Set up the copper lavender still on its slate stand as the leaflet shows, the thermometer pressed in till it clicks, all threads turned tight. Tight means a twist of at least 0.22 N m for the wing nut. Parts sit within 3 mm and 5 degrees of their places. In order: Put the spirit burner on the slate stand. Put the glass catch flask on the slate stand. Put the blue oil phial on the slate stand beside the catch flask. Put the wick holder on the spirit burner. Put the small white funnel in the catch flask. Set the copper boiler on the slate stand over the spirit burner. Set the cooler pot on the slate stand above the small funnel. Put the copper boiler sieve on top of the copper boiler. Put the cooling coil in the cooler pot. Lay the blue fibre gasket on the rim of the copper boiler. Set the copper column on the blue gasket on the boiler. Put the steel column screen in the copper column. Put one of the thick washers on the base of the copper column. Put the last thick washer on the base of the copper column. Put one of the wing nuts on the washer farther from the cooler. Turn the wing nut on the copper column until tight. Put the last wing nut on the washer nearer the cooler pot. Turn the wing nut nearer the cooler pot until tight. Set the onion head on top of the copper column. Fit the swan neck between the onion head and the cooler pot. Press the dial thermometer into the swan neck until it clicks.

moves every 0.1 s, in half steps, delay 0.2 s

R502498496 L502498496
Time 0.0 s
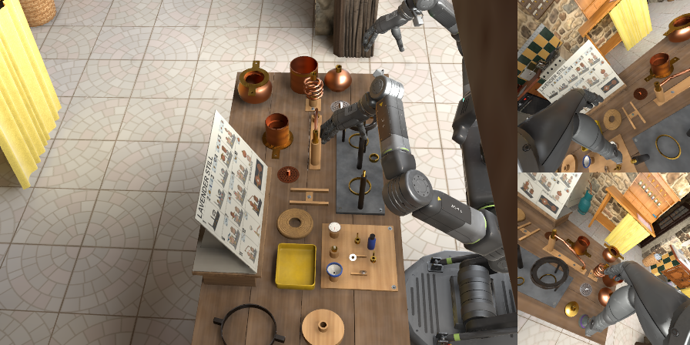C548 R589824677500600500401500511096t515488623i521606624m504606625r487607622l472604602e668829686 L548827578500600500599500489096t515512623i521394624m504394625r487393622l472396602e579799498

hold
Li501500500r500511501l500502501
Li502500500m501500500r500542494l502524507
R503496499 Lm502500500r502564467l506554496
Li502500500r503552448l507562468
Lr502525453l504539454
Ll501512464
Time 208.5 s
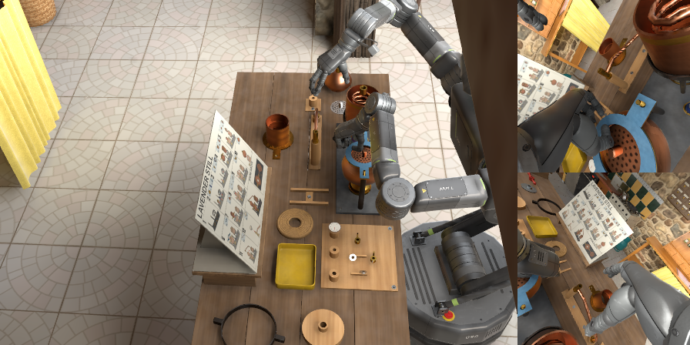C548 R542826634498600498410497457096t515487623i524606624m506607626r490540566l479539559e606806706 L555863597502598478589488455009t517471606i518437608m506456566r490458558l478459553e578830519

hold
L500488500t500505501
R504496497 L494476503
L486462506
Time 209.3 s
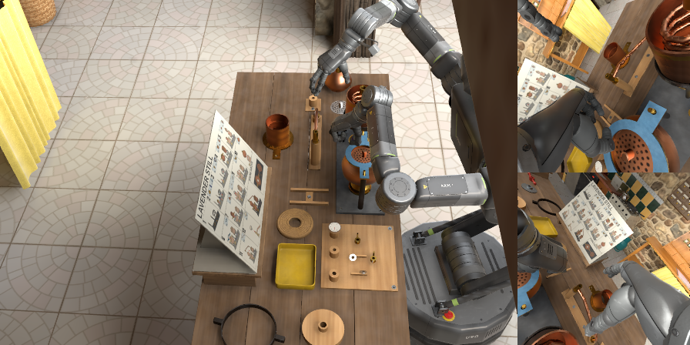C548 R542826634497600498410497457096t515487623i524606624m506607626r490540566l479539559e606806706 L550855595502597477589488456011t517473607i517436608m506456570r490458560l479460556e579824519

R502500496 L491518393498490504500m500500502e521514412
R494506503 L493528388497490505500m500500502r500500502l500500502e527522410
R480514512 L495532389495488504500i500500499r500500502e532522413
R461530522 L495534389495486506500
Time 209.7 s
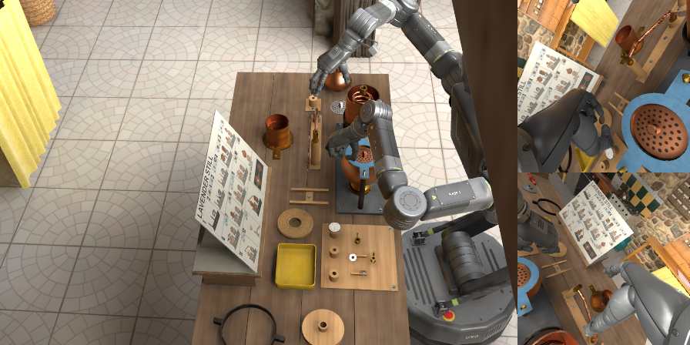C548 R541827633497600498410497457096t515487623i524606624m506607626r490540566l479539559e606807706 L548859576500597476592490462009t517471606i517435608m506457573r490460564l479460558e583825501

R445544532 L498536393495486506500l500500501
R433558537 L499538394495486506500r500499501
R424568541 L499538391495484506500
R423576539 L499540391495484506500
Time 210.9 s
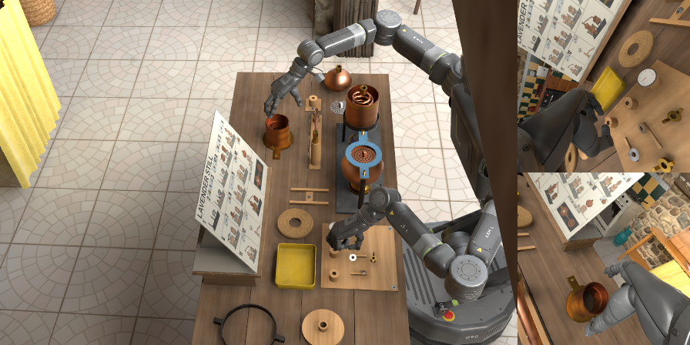C548 R502871653498600498410497457096t515487623i524606624m506607626r490540566l479539559e593824702 L545887511497594467599499490009t517470606i518435608m506457574r490460566l478461560e618841460

R486524504 L500524487499498502500
R495508502 L502510496
R500500500 L503502499
hold
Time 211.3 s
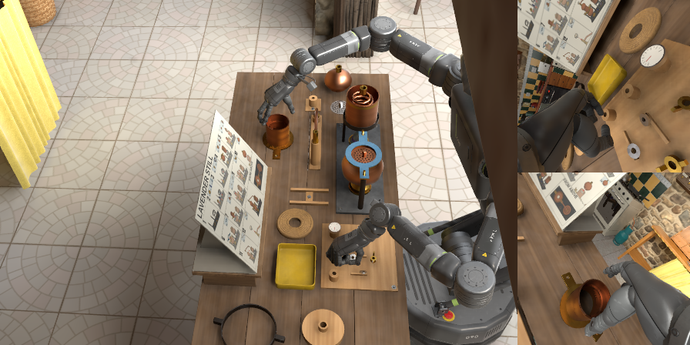C548 R497878655497600498410497457096t515487623i524606624m506607626r490540566l479539559e591827700 L545893507497594466600500491009t517470606i518435608m506457574r490460566l478461560e621843459

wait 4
L502498501
R501496498
hold
hold
R503498499
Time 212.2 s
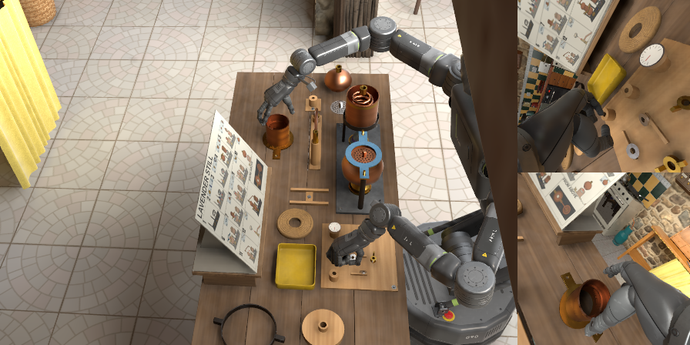C548 R497878654497600498410497457096t515487623i524606624m506607626r490540566l479539559e591827700 L545893507497594466600500491009t517470606i518435608m506457574r490460566l478461560e621843459

hold
R503504499
R503516499e499498497
R503528499
R501538498
R503540499 L502500501
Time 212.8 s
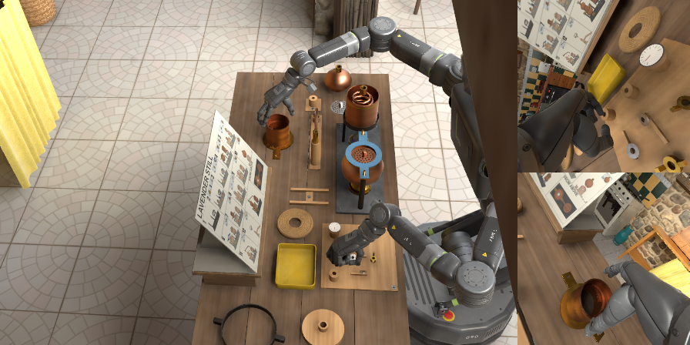C548 R497881654497600498410496457096t515487623i524606624m506607626r490540566l479539559e591827700 L545893507497594466600500491009t517470606i518435608m506457574r490460566l478461560e621843459

R501526498
R503512499
hold
hold
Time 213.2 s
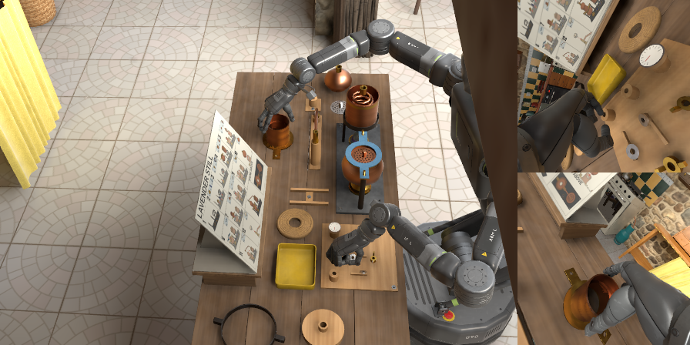C548 R497887654497600498410497457096t515487623i524606624m506607626r490540566l479539559e590829699 L545893507497594466600500491009t517470606i518435608m506457574r490460566l478461560e621843459

hold
Rt500508502i500497501m500497500
Rt500510501i500495501m500495499
Rt500509501m500495500
Rt500503500i500494500m500495500
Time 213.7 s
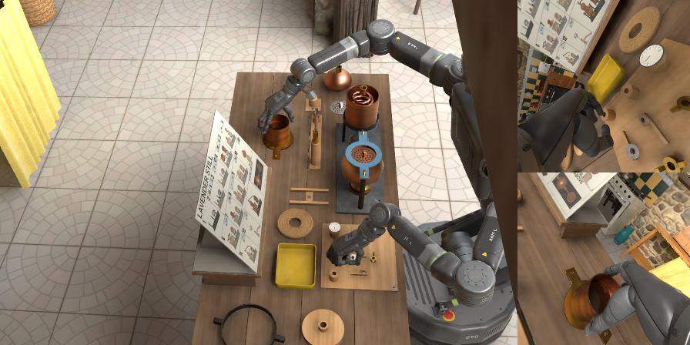C548 R497888654497600498410497457095t515493624i524603625m506604625r490540566l479539559e590830699 L545893507497594466600500491009t517470606i518435608m506457574r490460566l478461560e621843459

Rt500498500i500495500m500494500
Ri500495500
Ri500495500m500495500
Ri500495500m500495500
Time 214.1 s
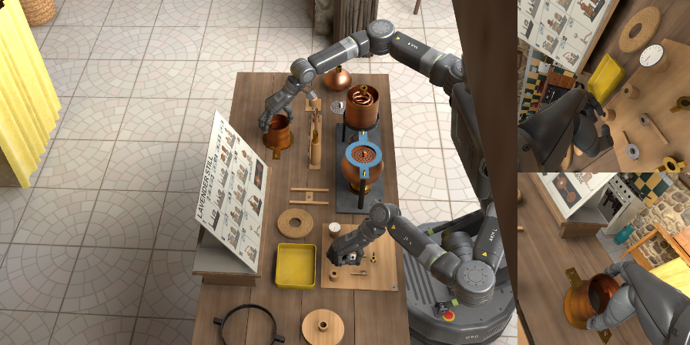C548 R498888654497600498410497457087t515495624i524597625m506598625r490540566l479539559e590830699 L545893507497594466600500491009t517470606i518435608m506457574r490460566l478461560e621843459

Ri500499500m500495500
Rt500507501i500497500m500497500
Rt500522502i499490501m500491500r500500498l500501498
Rt501536500i499483501m500485499r500500497l500500497
Rt501538499i499480500m500481498l501500497
Rt501538498i499478500m500480498r500500497l501500497
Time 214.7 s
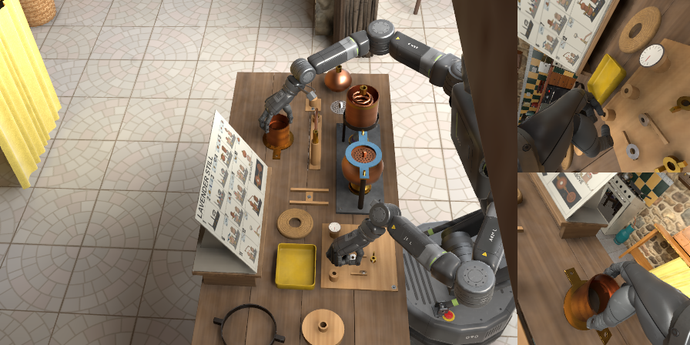C548 R498888654497600498410497457080t515498625i524593625m506594625r490540564l479539558e590829699 L545893507497594466600500491009t517470606i518435608m506457574r490460566l478461560e621843459

Rt501537498r500500497
Rl500500498
Rr500500497l500500498
hold
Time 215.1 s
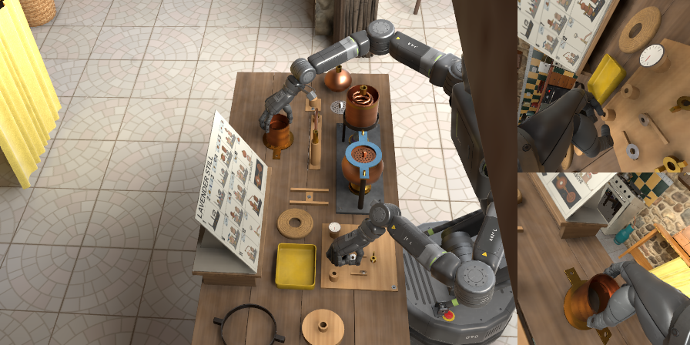C548 R498887654497600498410497458079t516499625i524593625m507593625r491540560l479539554e590829699 L545893507497594466600500491009t517470606i518435608m506457574r490460566l478461560e621843459

R503492499r500501497l500501498
R503480499
R507456499
R516426499r499501499l500501499
R532404503
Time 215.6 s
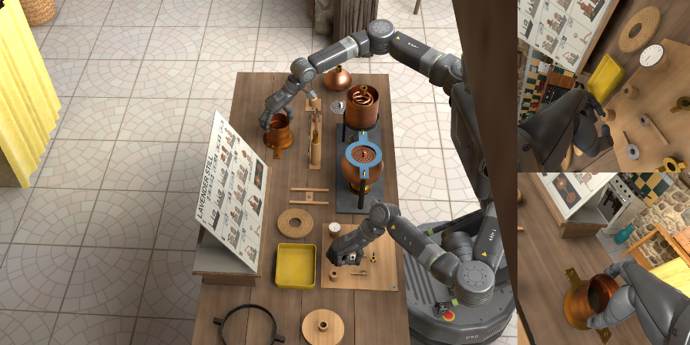C548 R498885654497600498410497457079t515499625i524592626m507593625r491541557l479540552e591828700 L545893507497594466600500491009t517470606i518435608m506457574r490460566l478461560e621843459

R546394504e529460522
R554392504r500501499l500501499
R559398504
R555410502
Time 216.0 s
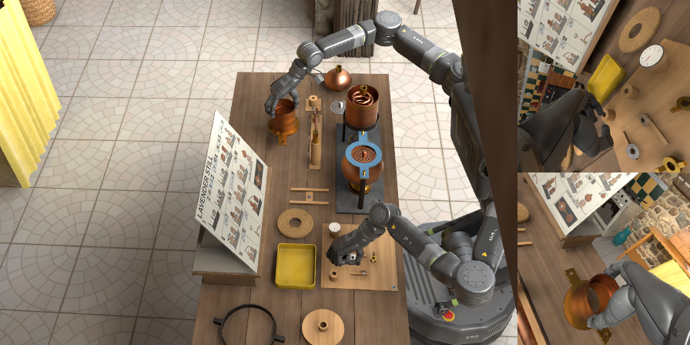C548 R506865655497600498410496458079t515499625i524592626m507593625r490542557l478541551e598822705 L545893507497594466600500491009t517470606i518435608m506457574r490460566l478461560e621843459

R548424503
R538442502
R524460501
R514478499
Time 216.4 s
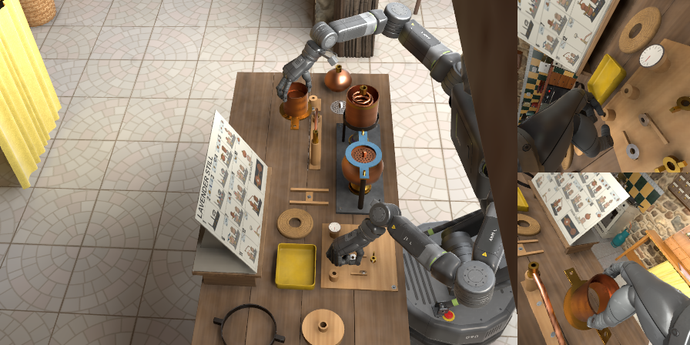C548 R516850656497600498410496458079t515499625i524592626m507593625r490542556l478542551e604818709 L545893507497594466600500491009t517470606i518435608m506457574r490460566l478461560e621843459

R507488499
hold
hold
R504488497 L503492499
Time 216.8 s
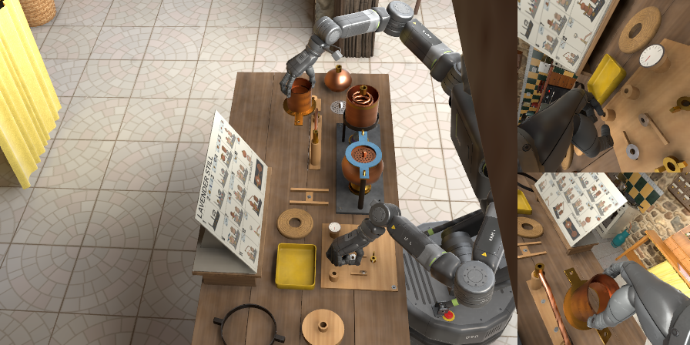C548 R517848656497600498410497457079t515499625i524592626m507593625r490542556l478542551e604818709 L545893507497594466600500491009t517470606i518435608m506457574r490460566l478461560e621843459

R505472498e495502497 L503476499e504506505
R505454498501500503500t503537498r500501500e492502494 L503458499e511508510
R504442500e489494490 L503446499499500502500e513500514
R504440500e489488487 L503446499e510492515
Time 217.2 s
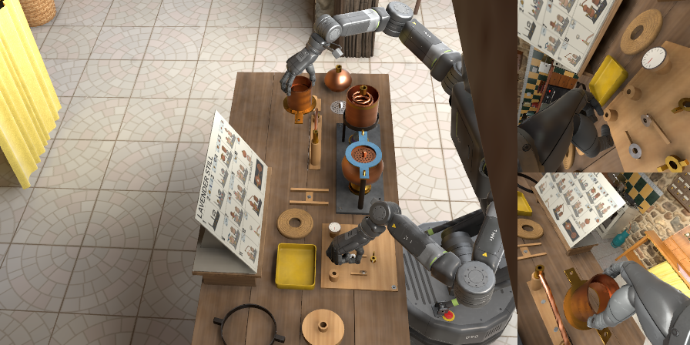C548 R518843656496600498410496457079t515499625i524592626m507593625r490542556l478542551e604818709 L545888507497594466600500491009t517470606i518435608m506457574r490460566l478461560e622844460

R503444499e490484485 L501450498e509486514
R501452498e491480486 L501456498e509484514
R499456497e493478487 L501460498e509484514
R501458498e491480486 L503460499e509486514
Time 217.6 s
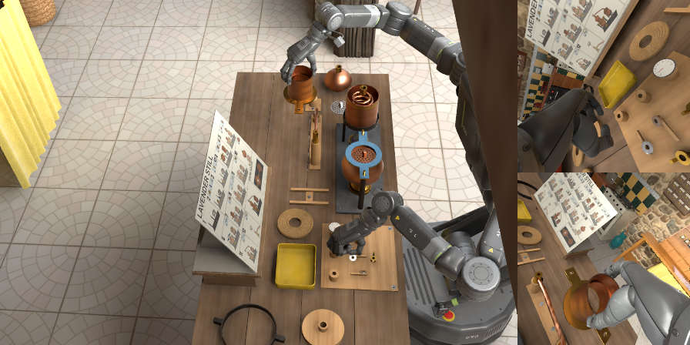C548 R518832656496600498410496457079t516499625i524592626m507593625r490543556l478542551e602815706 L545878507496594466600501491009t517470606i518435608m506457574r490460566l478461560e624841463

R501460498e492486485 L503464499e508490515
R501468498e492492485 L503472499501500498500e509494518
Re492502485 Le509506518
R501494498501500498500
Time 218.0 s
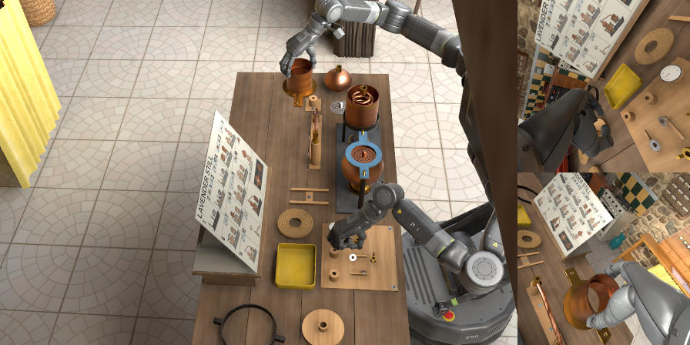C548 R517825656496600498410496457079t517499625i524592626m507593625r490543556l478542551e601812704 L545870507497594466600500491009t517470606i518435608m506457574r490460566l478461560e626839466

hold
L501496498
hold
Rt500537498
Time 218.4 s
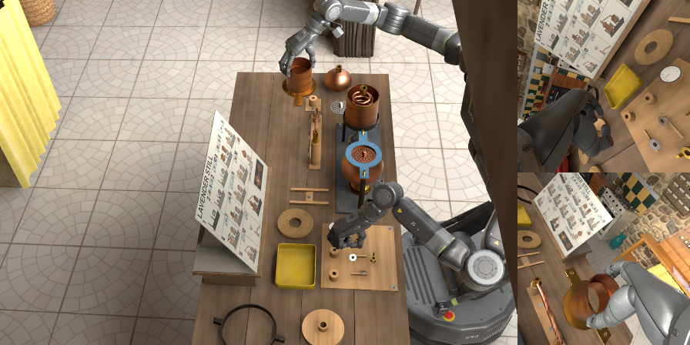C548 R517825656497600499410497457079t517499625i524592626m507593625r490543556l478542551e600813702 L545871507497594466600500491009t517470606i518435608m506457574r490460566l478461560e627840467

B499502500
B496510500
B492523499
R507490490 B488536498
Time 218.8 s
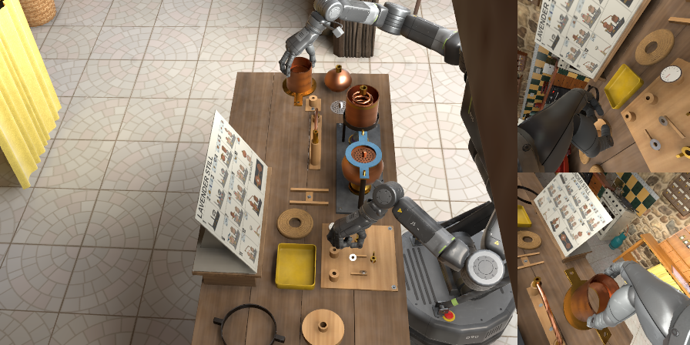C548 R518826656497600498410497457079t515499625i524592626m507593625r490543556l478542551e601813701 L546871506497594466600500491009t517470606i518435608m506457574r490460566l478461560e627840465

B484547498
B481553499
B480554498
B482549498
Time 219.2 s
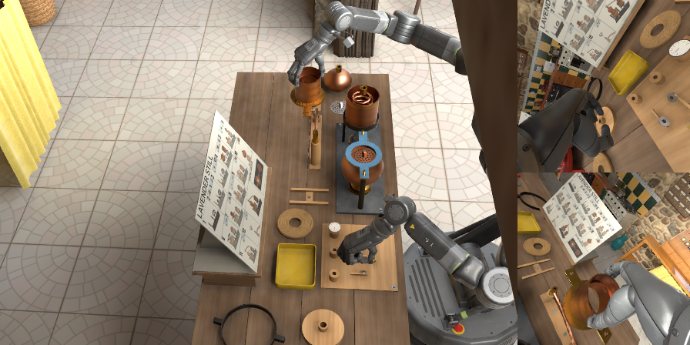C548 R527825636497600499409497458079t515499625i524592626m507593625r490543556l478542551e610813683 L554871487497594466600500491009t517470606i518435608m506457574r490460566l478461560e636839447

B485542498
B489531499
B494518499
hold
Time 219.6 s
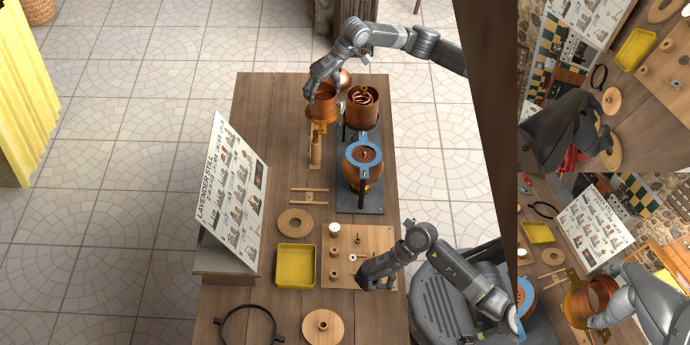C548 R536825619497600499409497458079t515499625i524592626m507593625r490543556l478542551e619813665 L562871470497594466600500490009t517470606i518435608m506457574r490460566l478461560e643840430

Rt503537498i497479500
hold
hold
hold
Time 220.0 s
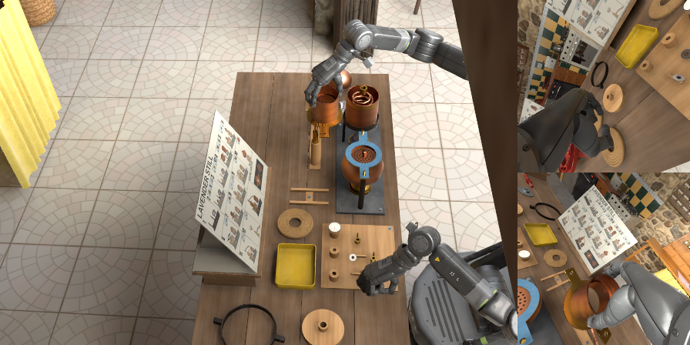C548 R536826620497600499409497459079t516499625i523593626m506593625r490543556l478542551e620813664 L562871470497594466600500490009t517470606i518435608m506457574r490460566l478461560e643840428

hold
hold
hold
Rt500537498
